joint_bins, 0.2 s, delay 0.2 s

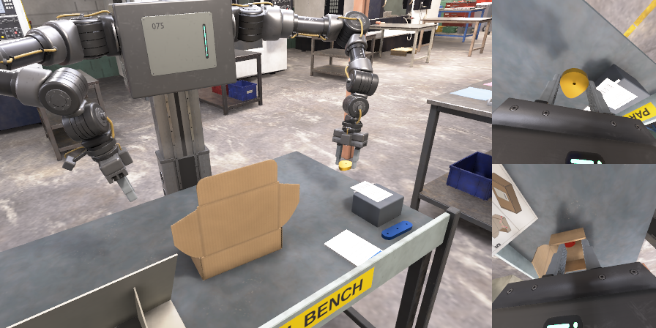R joints 87 52 -103 125 -64 -5 69, 407 -251 252, -1 26 -97, -100 -4 0, 30. L joints 73 76 -114 105 -43 -7 49, 360 488 124, 8 -16 -98, 90 44 0, 49. Torso joints 915. Base. Camera 1191 -257 680, -82 35 -45, 41 91 -5

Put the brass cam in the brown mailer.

128 128 128 126 128 129 126 70 128 114 132 141 121 115 143 92 128 128 128 128
